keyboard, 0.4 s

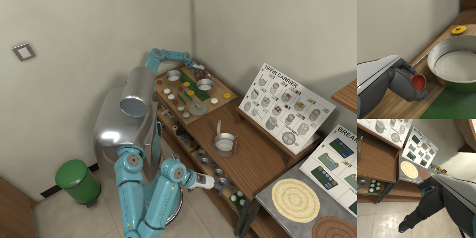R 28 895 389, 0 100 0, 100 0 -5, 96, tips 15 -12 123, 21 106 124, 4 106 125. L 74 1159 1413, 6 98 -18, -95 0 -31, 27, tips 15 -17 124, 15 -74 125, 6 -44 69. Base. Camera 1947, -6 75 65, 100 9 0

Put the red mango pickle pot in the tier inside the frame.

L> d5 r58 s22 k1 e3 x15 middle 0 0 -3
